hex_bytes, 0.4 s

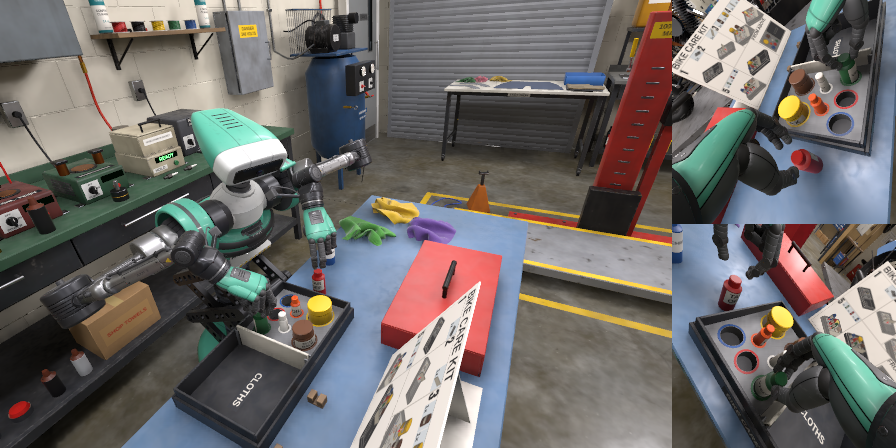R -211 572 618, 2 100 2, 100 -2 0, 14, tips 15 31 125, 24 60 126, 7 59 125, -10 43 56, -22 42 51. L -82 546 777, 0 100 0, -27 0 96, 32, tips 15 -23 124, 24 -70 125, 6 -71 125, -10 -40 66, -21 -39 60. Base. Camera 663, -3 49 87, 100 5 0

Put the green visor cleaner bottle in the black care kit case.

8018007DB800800800CB17DF7188338208AD82D80386D81A800800800800800800800800800800800800A96800800800800800800800800800800800800800800800800800800
